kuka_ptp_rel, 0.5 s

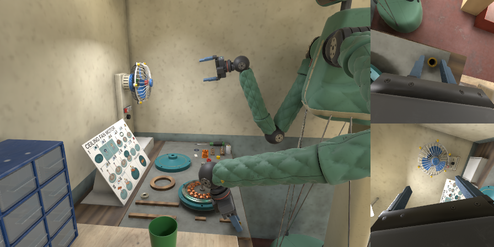R joints 19 -6 -27 134 -21 -76 78, 701 2 1346, 98 11 -17, -10 -42 -90, 110. L joints -2 72 -29 103 79 -87 35, 433 583 851, -44 -12 -89, -26 97 0, 39. Torso joints 900. Base. Camera 401 1270 1403, 30 -92 -27, -95 -31 0

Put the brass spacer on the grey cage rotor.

L: PTP_REL {A1 -0.02, A2 0.03, A3 0.01, A4 -0.05, A5 0.10, A6 -0.03, A7 -0.08}
L: GRIP(0.0)
